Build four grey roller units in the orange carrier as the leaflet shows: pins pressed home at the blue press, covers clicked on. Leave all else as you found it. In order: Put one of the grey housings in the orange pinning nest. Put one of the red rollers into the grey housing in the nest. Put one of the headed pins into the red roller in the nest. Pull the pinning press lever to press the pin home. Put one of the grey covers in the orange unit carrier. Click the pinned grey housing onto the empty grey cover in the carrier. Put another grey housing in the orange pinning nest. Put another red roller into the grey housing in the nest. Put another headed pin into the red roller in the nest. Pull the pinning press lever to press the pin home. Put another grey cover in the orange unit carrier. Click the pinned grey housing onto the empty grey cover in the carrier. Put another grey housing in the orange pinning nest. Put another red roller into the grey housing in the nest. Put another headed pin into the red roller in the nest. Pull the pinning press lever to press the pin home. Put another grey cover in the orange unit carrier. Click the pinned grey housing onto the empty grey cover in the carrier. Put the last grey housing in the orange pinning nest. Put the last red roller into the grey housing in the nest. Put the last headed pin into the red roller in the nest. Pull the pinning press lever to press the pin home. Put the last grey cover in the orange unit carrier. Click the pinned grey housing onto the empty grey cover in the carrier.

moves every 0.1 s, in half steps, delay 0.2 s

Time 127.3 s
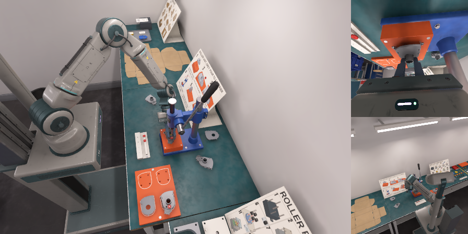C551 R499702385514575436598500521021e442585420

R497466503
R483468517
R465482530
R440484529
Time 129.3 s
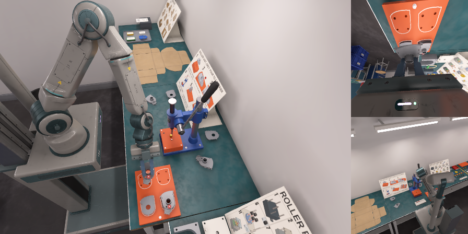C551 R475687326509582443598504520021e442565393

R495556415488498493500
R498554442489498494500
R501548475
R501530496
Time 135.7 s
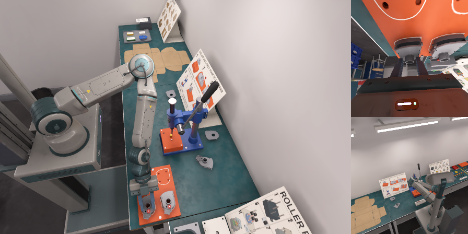C551 R475711299514575435598500521034e467617409

hold
hold
hold
hold
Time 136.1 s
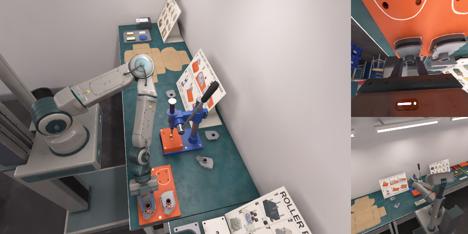C551 R475711299514575435598500521034e467617409

R498476516499498502500
R496450533499494504500
R502424548496480518500
R511410551491464535500
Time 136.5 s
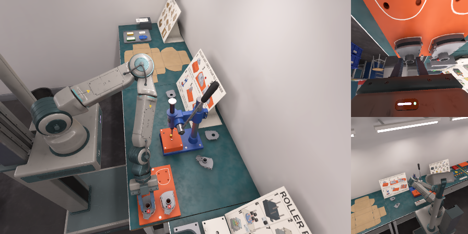C551 R475711300514575435598500521034e466615410

R516410549490456543500
R518416543490454543500
R523418541492450546500e420342400
R529416543492446550500e416356375
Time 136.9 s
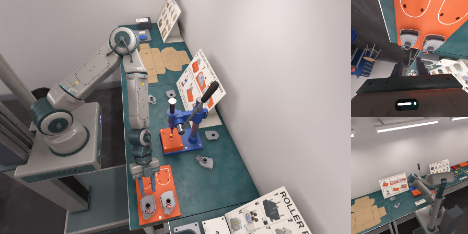C551 R476694310513574434590518539034e453587411

R533420542495442554500e420388377
R539430540501440556500e439426394
R544446538507440556500e461456415
R549462535513440556500
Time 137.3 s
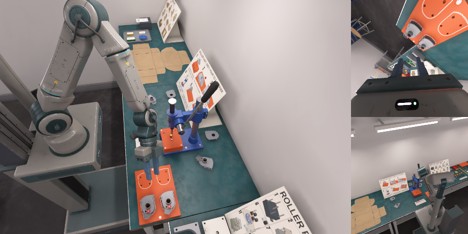C551 R482674321512575435551551569034e435557387

R553476530518438554500
R556486527522438549500
R557494525528436546500
R559502524532434542500
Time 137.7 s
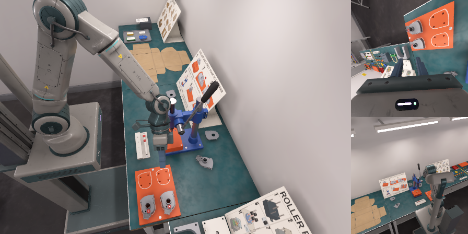C551 R491665328507583444501556583034e430551372

R563510521534434536500
R563516521535432532500
R562520523538430529500
R561526525538430525500
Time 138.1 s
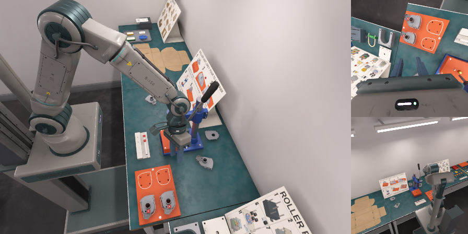C551 R505664334499594467440526576034e437554361

R561534525537428520500
R562544529537428516500
R561556531536428511500
R561568536536426507500
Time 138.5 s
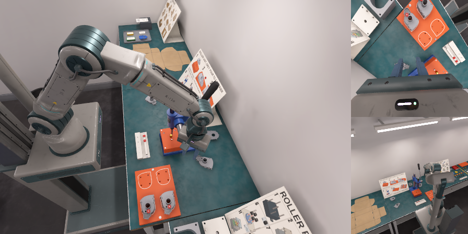C551 R518670339491599491407495538034e450564348

R561580537537426503500
R559594541537426499500
R558602540534428495500
R553600541533432493500
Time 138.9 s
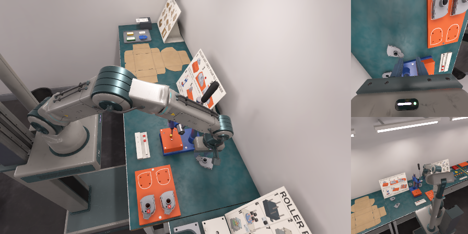C551 R530681346484598509402485488034e464584337

R537588537525448495500
R513568528512472496500
R498542518503490497500
R495516509
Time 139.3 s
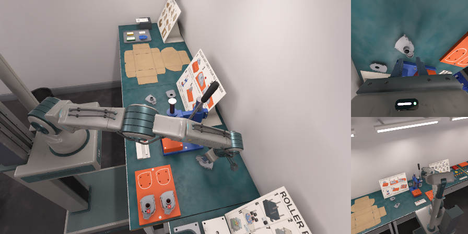C551 R542704355477594525423498436034e476612334

R497504501501500498500
hold
hold
hold
